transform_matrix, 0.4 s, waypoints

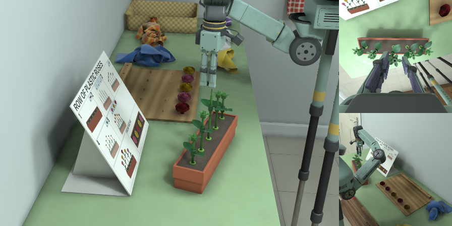R 559 380 264, 0 0 -100, -29 -96 0, 33. Base. Camera 603 1711 806, 5 -89 -44, -100 -7 3
matrix: 0.956 -0.293 0.001 0.559 -0.293 -0.956 -0.001 0.380 0.002 0.001 -1.000 0.264; gripper: 0.033
base: 0.000 0.000 0.000

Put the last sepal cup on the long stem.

matrix: 0.956 -0.293 0.002 0.553 -0.293 -0.956 0.002 0.392 0.002 -0.002 -1.000 0.261; gripper: 0.001
